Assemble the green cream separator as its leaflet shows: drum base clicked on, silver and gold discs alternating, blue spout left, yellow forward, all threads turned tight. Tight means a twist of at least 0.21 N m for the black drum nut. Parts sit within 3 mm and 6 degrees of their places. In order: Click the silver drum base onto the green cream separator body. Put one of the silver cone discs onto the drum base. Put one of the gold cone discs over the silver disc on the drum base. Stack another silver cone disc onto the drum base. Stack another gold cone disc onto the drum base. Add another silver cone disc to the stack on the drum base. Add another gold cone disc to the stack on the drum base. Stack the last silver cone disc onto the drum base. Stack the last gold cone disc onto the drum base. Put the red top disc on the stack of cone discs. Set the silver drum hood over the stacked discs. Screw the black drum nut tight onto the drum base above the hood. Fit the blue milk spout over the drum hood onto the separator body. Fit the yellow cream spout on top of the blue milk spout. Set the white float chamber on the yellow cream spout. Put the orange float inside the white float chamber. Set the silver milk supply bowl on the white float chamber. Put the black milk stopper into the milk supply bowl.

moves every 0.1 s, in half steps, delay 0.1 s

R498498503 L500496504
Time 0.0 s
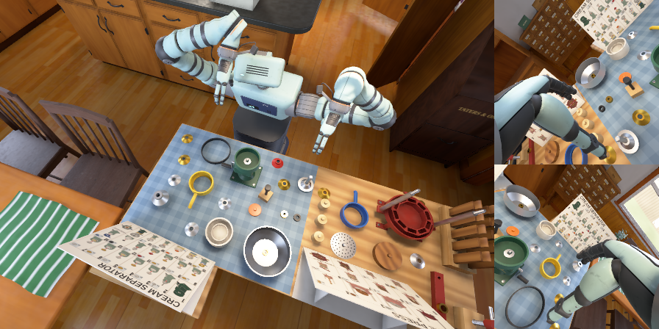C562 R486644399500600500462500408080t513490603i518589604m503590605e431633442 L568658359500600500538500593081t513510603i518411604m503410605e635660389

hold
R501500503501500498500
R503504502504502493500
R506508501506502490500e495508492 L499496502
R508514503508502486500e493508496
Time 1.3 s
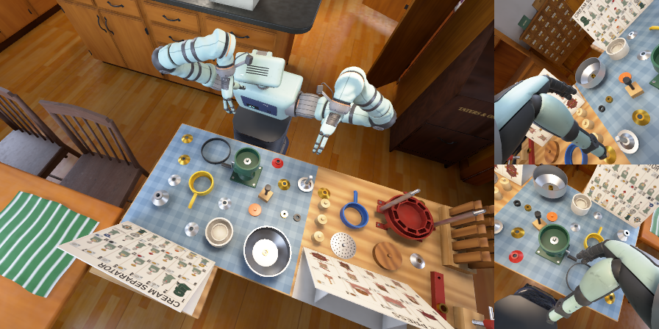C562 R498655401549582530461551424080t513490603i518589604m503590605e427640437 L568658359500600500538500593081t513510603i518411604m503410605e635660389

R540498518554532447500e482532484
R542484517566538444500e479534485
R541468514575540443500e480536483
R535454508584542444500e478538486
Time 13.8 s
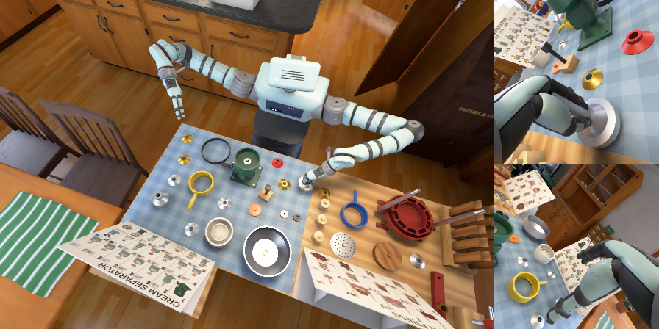C562 R442663394509594467525466409080t513490603i518589604m503590605e432671489 L577727351500600500594500535007t512473604i521452606m505453605e668672383

L445434513500492500500e458476462
L428432517500492500500t503482494e443468452
L422434519500490500500e432464450
L422434519500490500500
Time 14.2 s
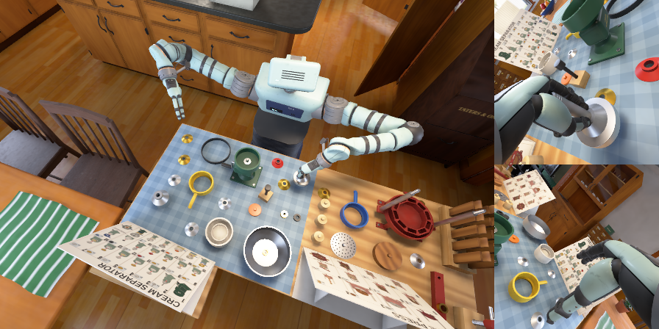C562 R442663394509594467525466409080t513490603i518589604m503590605e432671488 L566714353501600500592499540007t512473604i521453606m505453605e660667376

L423434518499490502500
L420434518499490502500
L420434518499490502500
L422434519499492502500
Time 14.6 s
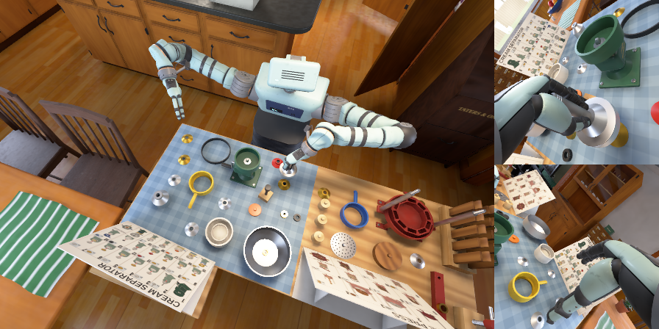C562 R442663394509594467525466409080t513490603i518589604m503590605e432671489 L548701357501600500588499547007t512473604i521453606m505453605e643658367

L420440518499492502500
L416450518499490502500e408456499
L412464520499490502500e402462505
L408478523499490502500e400472506
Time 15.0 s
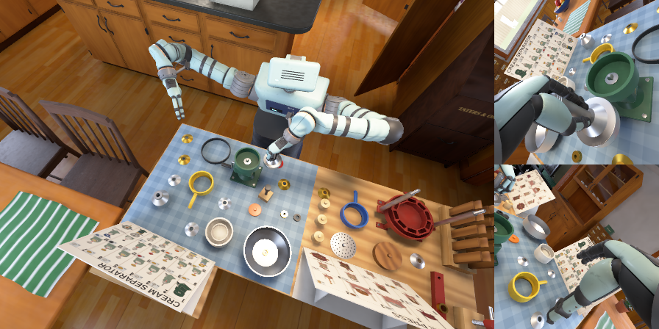C562 R442663394509594467525466409080t513490603i518589604m503590605e432671489 L530689361501600500585499553007t512473604i521453606m505453605e624648366

L412492520499492502500e404484506
L426500517499494502500
L450512511501494503500
L475522506
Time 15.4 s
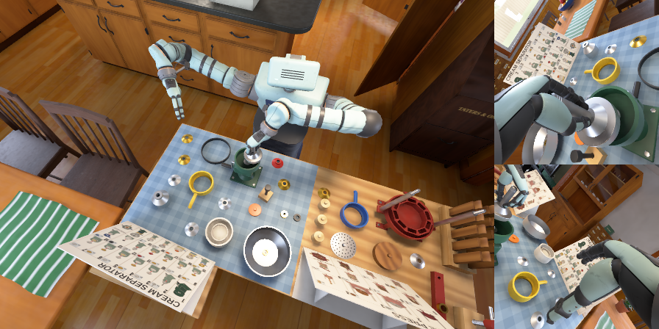C562 R442663394509594467525466409080t513490603i518589604m503590605e432671489 L510687365501600500581499559007t512473604i521453606m505453605e603643368

L492520502
L502508501
hold
Lt504482493i496513495m500507497
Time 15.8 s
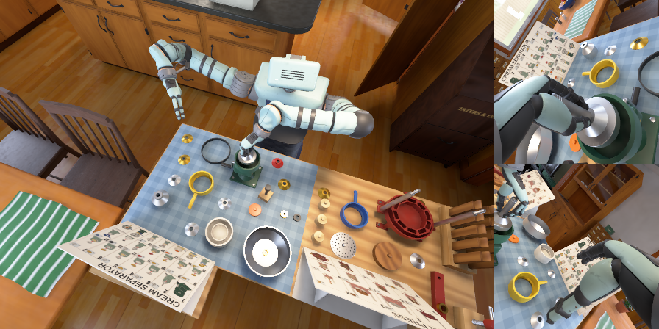C562 R442663394509594467525466409080t513490603i518589604m503590605e432671489 L506691366500600500580500560007t512473604i521453606m505453605e599644368

hold
hold
hold
hold
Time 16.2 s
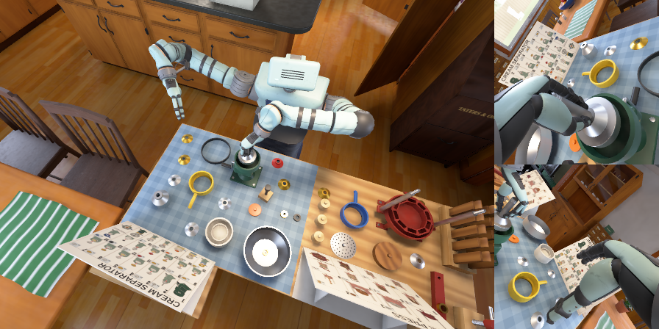C562 R442663394509594467525466409080t513490603i518589604m503590605e432671489 L506691366500600500580500560007t513472604i521452606m505453605e599644368

hold
L504496500499500502500
L509498501496500507500
L509500501496500507500
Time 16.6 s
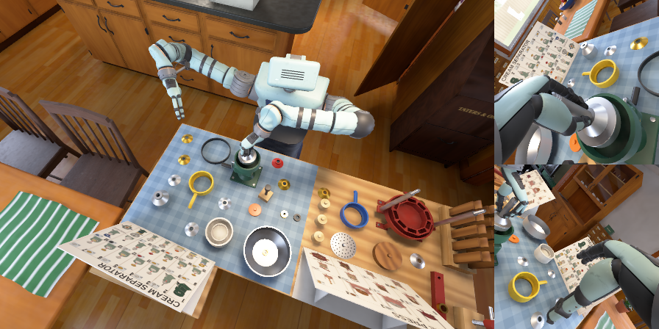C562 R442663394509594467525466409080t513490603i518589604m503590605e432671489 L506691366500600500580500560007t514472604i521452606m505453605e600644368

L506502501
L503504502
L502504501
L502506501
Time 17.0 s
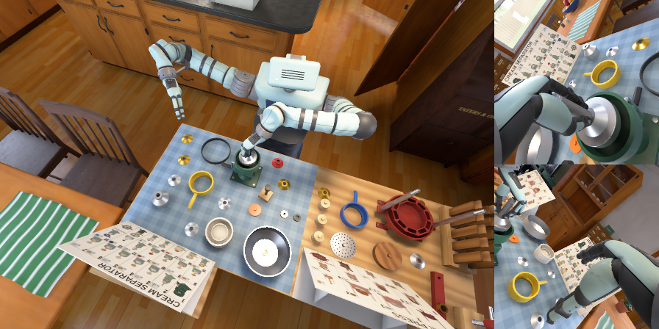C562 R442663394509594467525466409080t513490603i518589604m503590605e432671489 L507692366497600498580504560007t514472604i521452606m505453605e601645367

L503508502
L503508502t501483494m500506497
L503506502
L503506502
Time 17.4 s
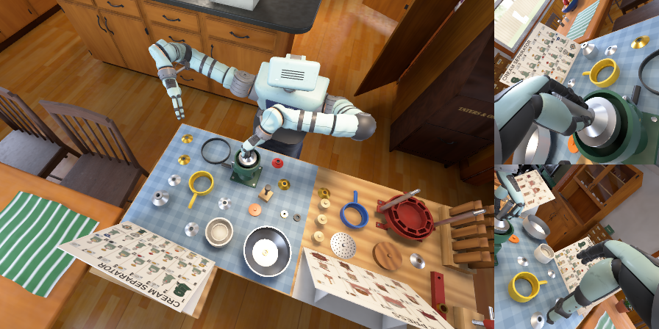C562 R442663394509594467525466409080t513490603i518589604m503590605e432671489 L507695366497600498580504560007t514472604i521452606m505453605e601645366

L503508502
L503508502
L502506501
L502510501
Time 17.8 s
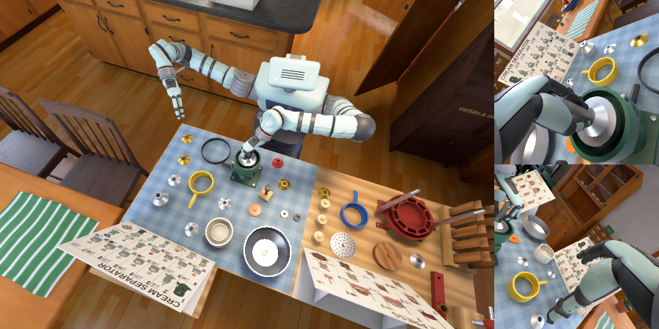C562 R442663394509594467525466409080t513490603i518589604m503590605e432671489 L507697366497600498580504560008t513473604i520452606m506453605e601646366

L503496502500500500500
hold
L503496499t505482494
hold
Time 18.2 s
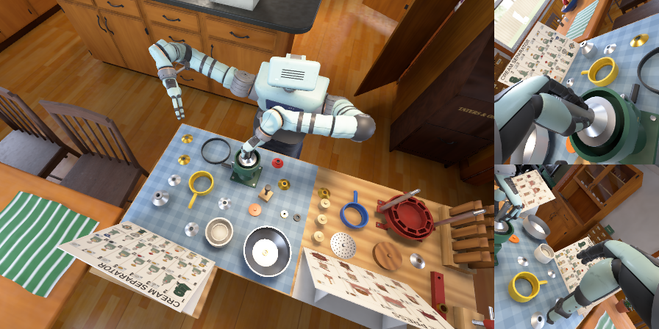C562 R442663394509594467525466409080t513490603i518589604m503590605e432671489 L507697366497600498580504560008t511473604i520453606m506452605e601646366

hold
hold
L502496501500504500500
L502498501500518500500
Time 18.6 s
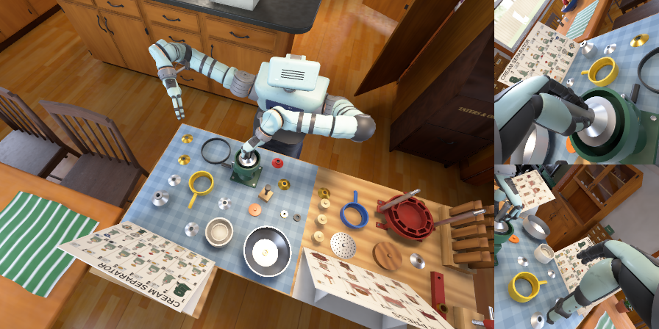C562 R442663394509594467525466409080t513490603i518589604m503590605e432671489 L507697366497600498580504560008t512473604i520453606m506452605e601646366

L503498502500530500500
L504500500500534500500
L503498499500536500500
L502498501500538500500
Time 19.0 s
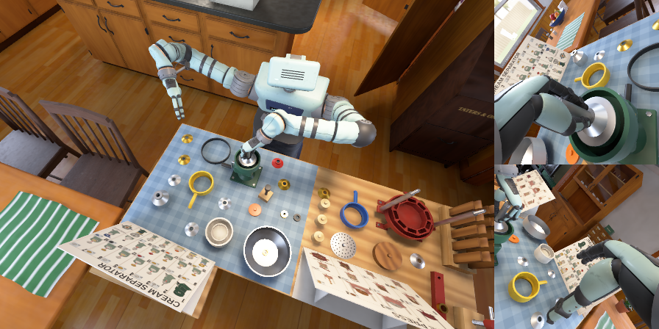C562 R442663394509594467525466409080t513490603i518589604m503590605e432671489 L507697366497600499590504543008t512473604i520453606m506453605e603651362

L502498501499536502500
L503498499499536502500
L503500502500532500500
L503498502500520500500
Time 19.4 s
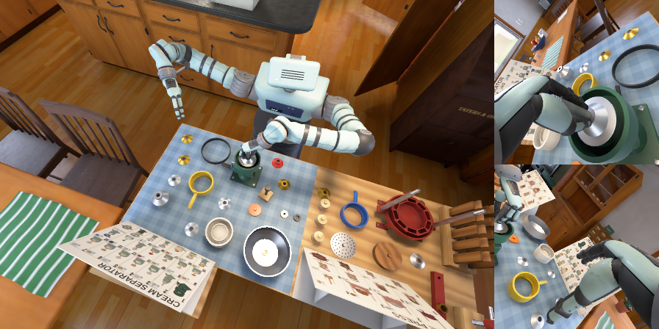C562 R442663394509594467525466409080t513490603i518589604m503590605e432671489 L507698365496600499599504517008t513473605i520452606m506453605e605659358

hold
L502496501
hold
L503498502i497514494m499505498
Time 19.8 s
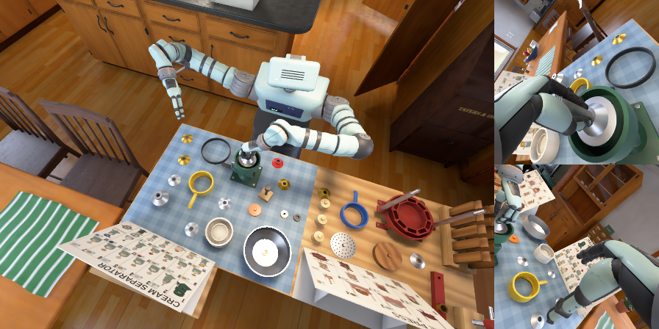C562 R442663394509594467525466409080t513490603i518589604m503590605e432671489 L507698365496600499600504508008t514473605i520452606m506453605e605661357

L503504502
L503508502
L503510502
L504514500
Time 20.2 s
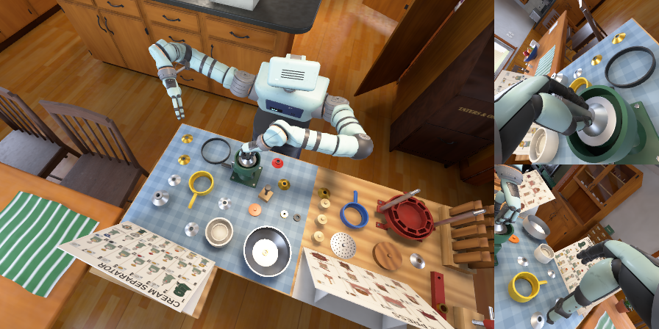C562 R442663394509594467525466409080t513490603i518589604m503590605e432671489 L507699366496600499600504508007t514473605i521453606m505454605e605662357

L504516500
L502518501
L502518501t500483494i496511496m500507497
hold
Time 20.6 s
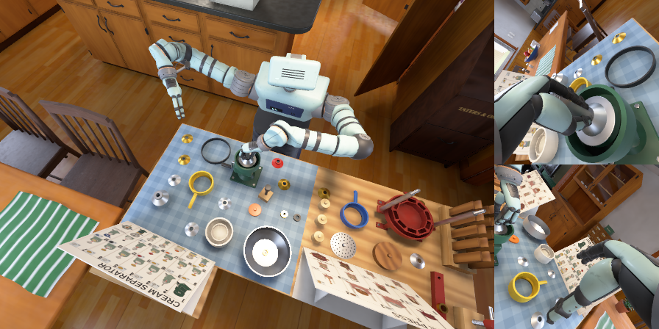C562 R442663394509594467525466409080t513490603i518589604m503590605e432671489 L507700366495600499600505508006t514472604i521453606m505454605e605662356

hold
L503520499
L503522499
L503524499
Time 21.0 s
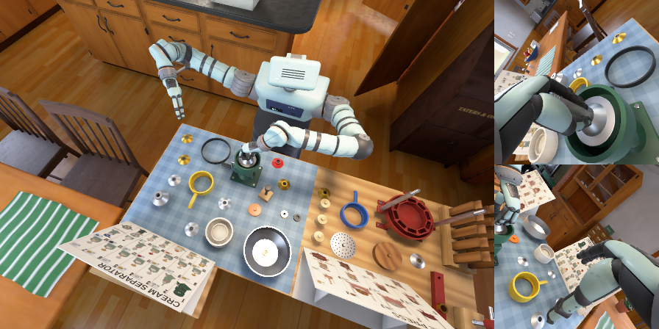C562 R442663394509594467525466409080t513490603i518589604m503590605e432671489 L507700366495600499600505508007t514472604i520452606m505454605e605663356

L503528499
hold
hold
L503512499
L503498499
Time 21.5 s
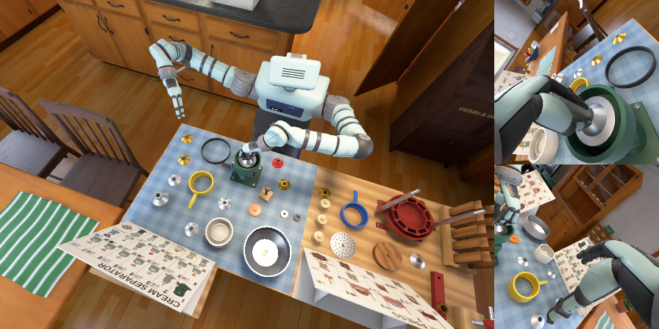C562 R442663394509594467525466409080t513490603i518589604m503590605e432671489 L507700366495600499600506508007t513472604i520452606m504454605e605663356

L503492499
L503490499
hold
hold
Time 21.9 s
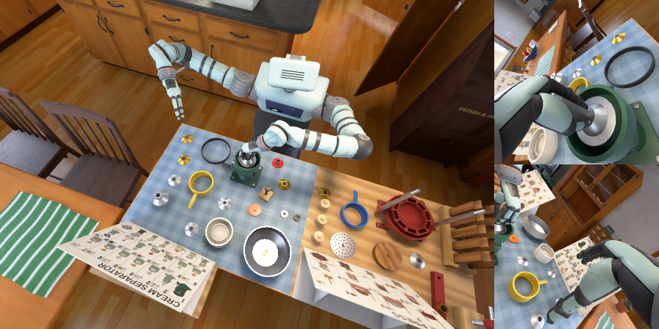C562 R442663394509594467525466409080t513490603i518589604m503590605e432671489 L507699366496600500600504508007t514473604i520451606m505454605e605662356

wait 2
Rm500499500
Ri498500500m500487500
Ri497500500m500460488
Ri496500500m501453471
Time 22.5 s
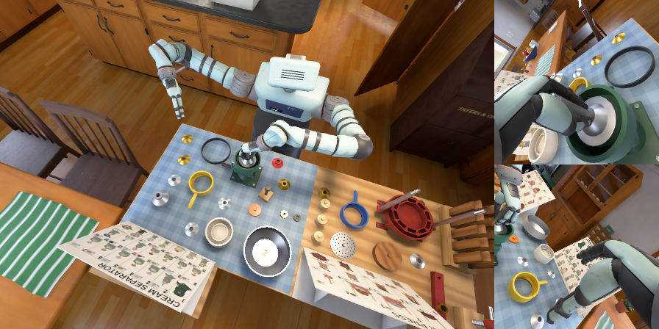C562 R442663394509594467525466409080t513490603i517589604m503587605e432671489 L507699366496600500600504508007t514472604i520451607m505454605e605662357

Ri497500500m502463460
Ri498500500m502483468
hold
hold
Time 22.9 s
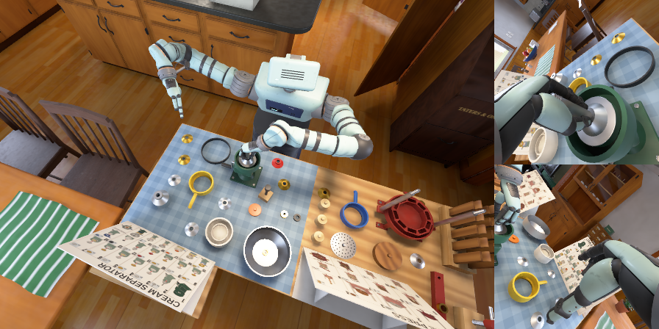C562 R442663394509594467525466409061t513490603i513589604m505538568e432671489 L507699366496600500600504508007t514472604i520451607m505454605e605662356

Rm500500498
L503496502
hold
hold
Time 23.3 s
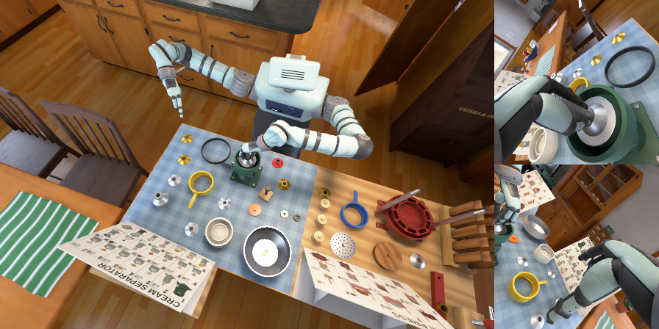C562 R442663394509594467525466409061t513489603i513589604m505537562e432671489 L507699366496600499600504508007t514472604i520451607m505454605e605662357

hold
R493524484503498502500t500504501i500496501 Lt500489496i499508497m500505497
R483554466508498503500t500508501i500491500 L502494501503500499500t500498500i500501500m500501500
R478570456512498503500t500511496i500490496 L502492501t500501500i500499500m500499500
R476574455511498505500t500513490i500488489 L504488500500500500500t500501500i499498500m500498500
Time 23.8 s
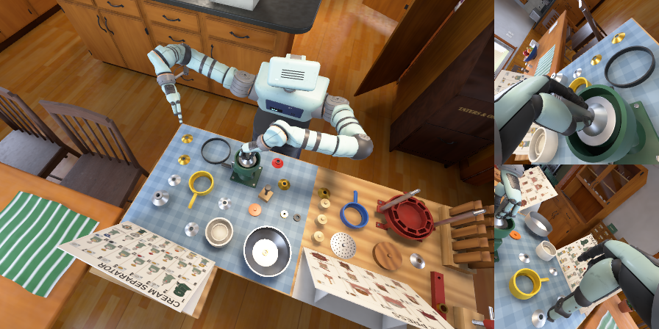C562 R440669390509595470526469409055t513493604i513584605m505537562e431671487 L507699366496600500600504508008t514473604i521451607m505453605e605662356

R476576455511496505500t500508491i500496494 L503482502t500502500i499498500m500498500
R476576455511496505500i500496494 L503474502t500502500i499498500m500497500
R476576452511498505500t500503499i500497499 L502466501t500507500i499491499m500491500
R476576452511498505500t500511499i501488497m500500498 L502456501t500508500i500491499m500489499
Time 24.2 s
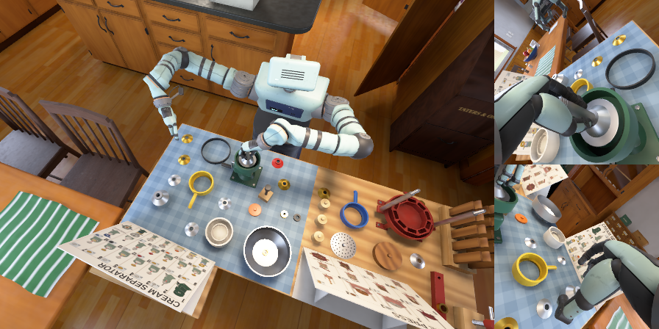C562 R434686380507598479529478407037t513505596i513574597m505537562e429670480 L507696366496600500600504508013t513475605i520448607m505450606e605661357

R476576452511498505500t500503499i500498500m499500500 L502442501t499505500i500493499
R478576453510498506500t500509498i500493499m500500498 L503436502m501496500
R478576453510496506500t501512497i501489497m500500497 L503442502i500500499
R476574452511496505500t500497500i500502499m500500501e498516428 L507454500500498500500t500499500
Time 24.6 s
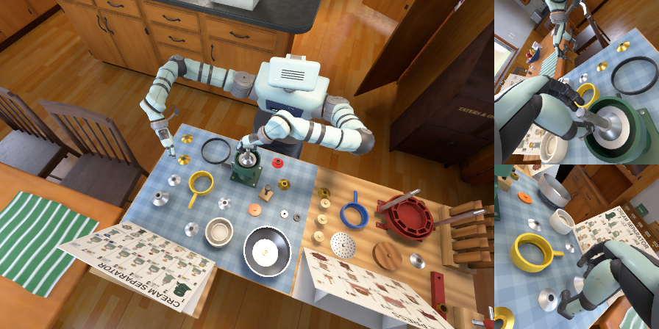C562 R428704369505599488532488406027t513512595i513567595m505537561e427672468 L507685365496600500600504508029t513482605i520440606m505440605e604656359

R476576452511498505500t500491499i499509499e500520425 L531460489499492502500
R478574453510498506500m500500503e503524427 L559462478499484506500
R485572464507498507500i499506500 L584468472500478507500
R492564479504500505500 L596474468499476506500
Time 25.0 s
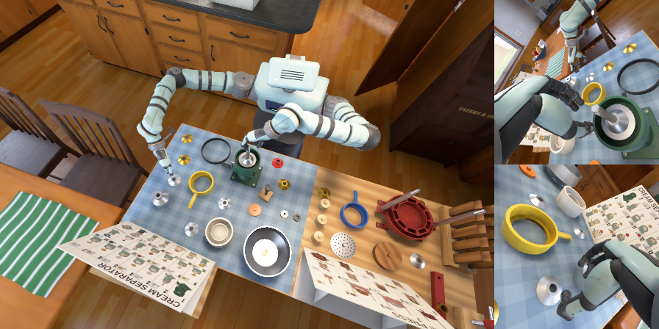C562 R422722359502600498535497406031t513509593i513570594m505537562e427676453 L513676363494600500599506514028t513481605i520440605m506440606e610652361

R498538492 L597478466499476506500
L597478466499476506500
L598478464497476505500e585506527
R502494501502500501500 L598480464497476505500
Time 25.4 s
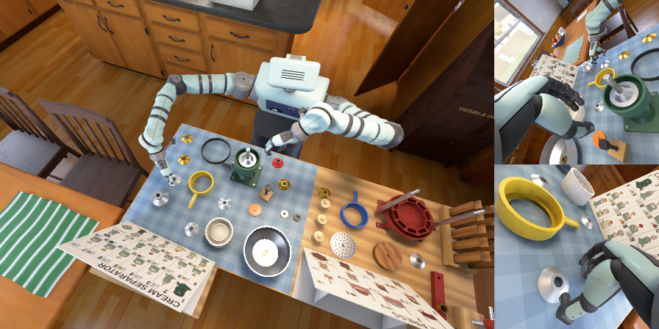C562 R420732356500600500535500406034t513507593i513572594m505537562e427680448 L533671355489599497594512532028t513481605i520440605m506440606e631653364

L598478464497476505500
L598480464498476503500
L597480466498476503500
L595478465497476505500
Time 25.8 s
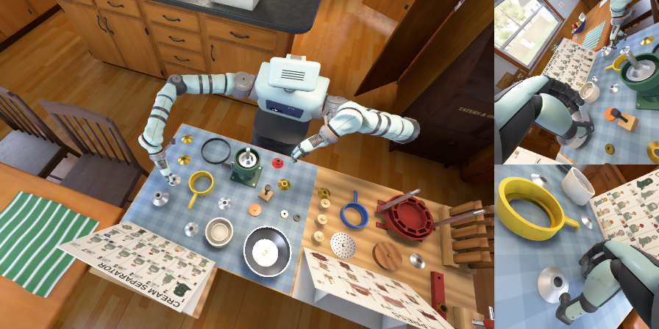C562 R420732356500600501535501406034t513507593i513572594m505537562e427680448 L555667347485599492586516548028t513481605i520440605m506440606e649656372

L595478465495476504500
L597478466495476504500
L597478466495476504500
L595478465495476504500
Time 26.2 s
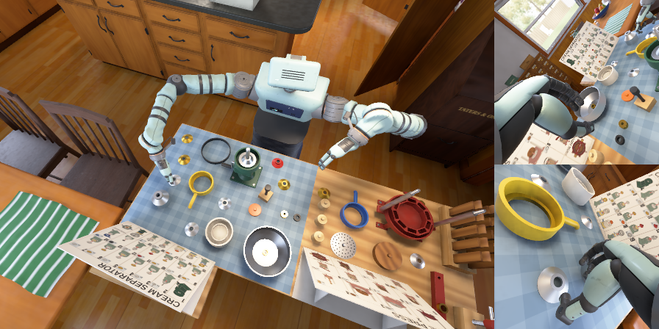C562 R420732356500600500535500406034t513507593i513572594m505537562e427680448 L575663338483598487575521562028t513481605i520440605m506440606e661661381

L595478465495476504500
L595478465493476503500
L594480467493476503500
L594478467493476503500
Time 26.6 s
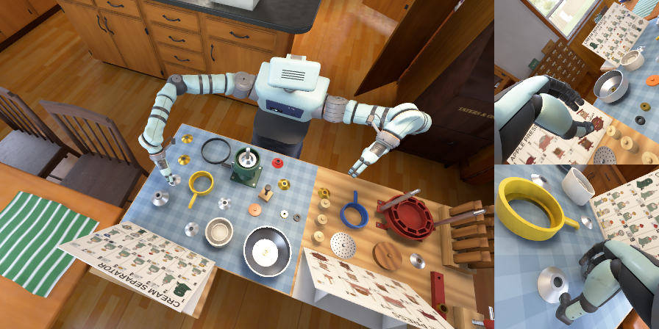C562 R420732356500600500535500406034t513507593i513572594m505537562e427680448 L596659330482596480562527574028t513481605i520440605m506440606e669665389

L595478465493476503500
L592480466494474501500
L587480470494476501500
L575480474494480501500
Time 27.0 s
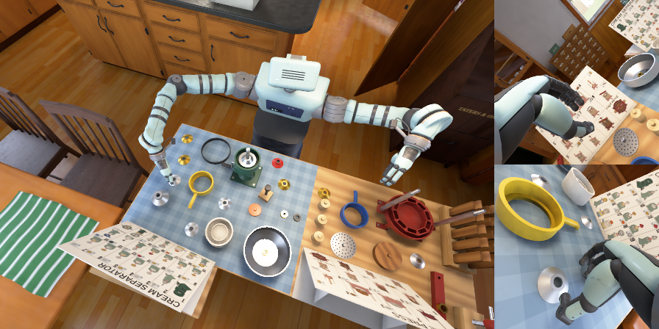C562 R420731356500600500535500406034t513507593i513572594m505537562e427680448 L617655322484595473547531583028t513481605i520440605m506440606e673668394

L545488485497488501500
hold
R501498503
L499496502498500499500
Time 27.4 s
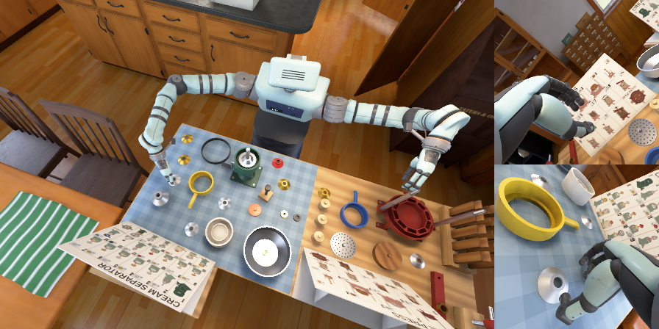C562 R421731356500600500535501406034t513507593i513572594m505537562e427680448 L628653318486594470538533586028t513481605i520440605m506440606e674669395

hold
hold
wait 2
L498496503
L497496505
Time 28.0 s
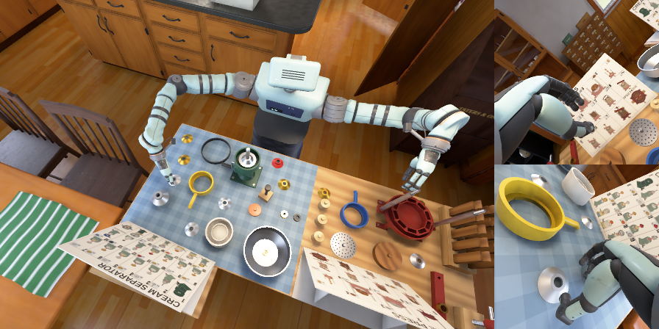C562 R421732356500600500535501406034t513507593i513572594m505537562e427680448 L628653318487594469538534586028t513481605i520440605m506440606e674669395

hold
hold
hold
R501506503
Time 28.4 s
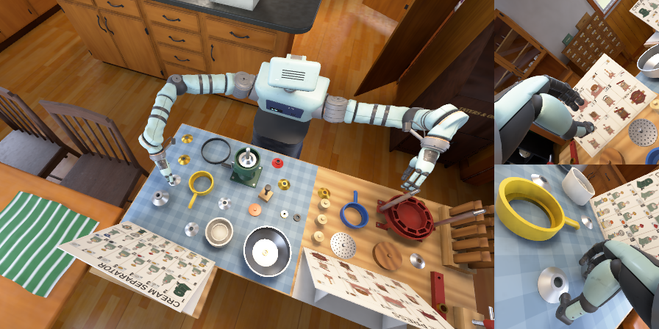C562 R421732356500600500535501406034t513507593i513572594m505537562e427680448 L627653318487594469538534586028t513481605i520440605m506440606e674669395

R501516503
R502526501 L499498502
R502534501498500499500
R501534503
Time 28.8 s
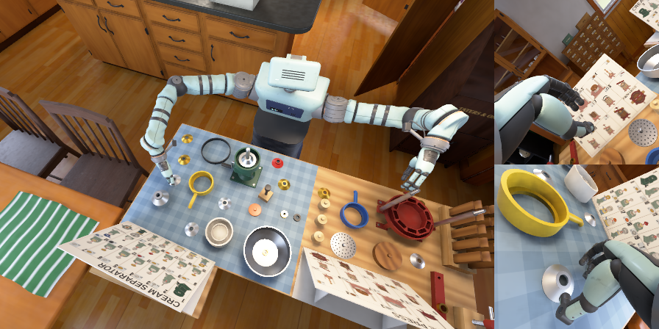C562 R421736356500600500535500406034t513507593i513572594m505537562e427681447 L627653318486594469538534586028t513481605i520440605m506440606e674669395

R501528503
R501520503
R502512501
R502504501
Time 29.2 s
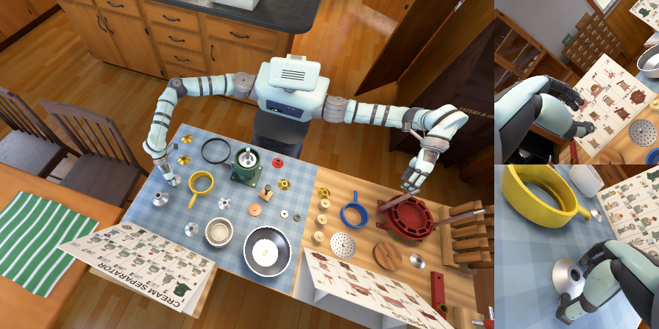C562 R421743356500600500535500406034t513507593i513572594m505537562e427684447 L627653318486594469538534586028t513481605i520440605m506440606e674669395

Rt501500500
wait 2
R499504502t500506498i501495498
hold
R501506503t500504499
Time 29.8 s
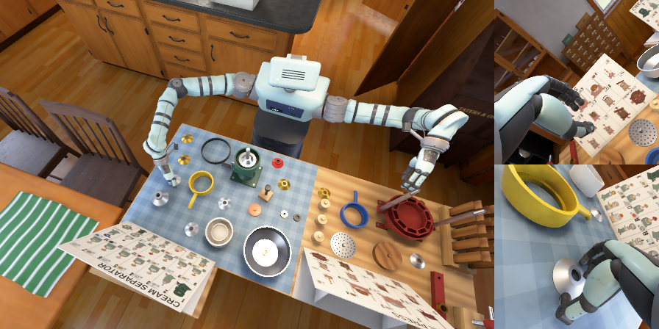C562 R421743356500600500535500406033t513508592i513571593m505537562e427685447 L627653318486594469538534586028t513481605i520440605m506440606e674668395

Rt499501500i500497500
Rt500503500i501494500m500500498
Rt500505500i501493500m500500497
R499498502
R499488502m500500497
